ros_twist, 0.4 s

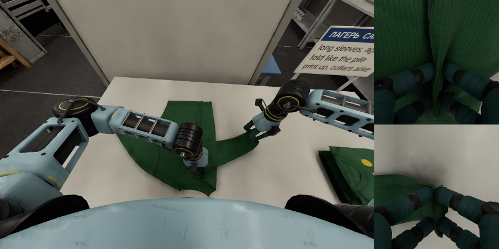R 367 -279 66, 1 0 -100, 15 -99 0, 0, tips 19 -10 128, 19 7 127, -19 8 128, -19 -9 128. L 255 -49 26, -2 -20 -98, -8 -98 21, 0, tips 18 10 129, 19 -6 127, -19 -8 129, -19 9 129. Base. Head 0 57. Camera 122 -2 527, 54 0 -84, 0 -100 0

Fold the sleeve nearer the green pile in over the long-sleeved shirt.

right_twist: {linear: {x: 0.026, y: 0.064, z: 0.068}, angular: {x: 0.00, y: 0.00, z: -0.28}}
right_gripper: {position: 0.000}
right_thumb: {thumb_x: 0.000, thumb_y: 0.000, thumb_z: 0.000}
right_index: {index_x: 0.000, index_y: 0.000, index_z: 0.000}
right_middle: {middle_x: 0.000, middle_y: 0.000, middle_z: 0.000}
right_ring: {ring_x: 0.000, ring_y: 0.000, ring_z: 0.000}
left_twist: {linear: {x: 0.000, y: 0.000, z: 0.000}, angular: {x: 0.00, y: 0.00, z: 0.00}}
left_gripper: {position: 0.000}
left_thumb: {thumb_x: 0.000, thumb_y: 0.000, thumb_z: 0.000}
left_index: {index_x: 0.000, index_y: 0.000, index_z: 0.000}
left_middle: {middle_x: 0.000, middle_y: 0.000, middle_z: 0.000}
left_ring: {ring_x: 0.000, ring_y: 0.000, ring_z: 0.000}
cmd_vel: {linear: {x: 0.000, y: 0.000}, angular: {z: 0.000}}
head: {pan: 0.00, tilt: 0.00}
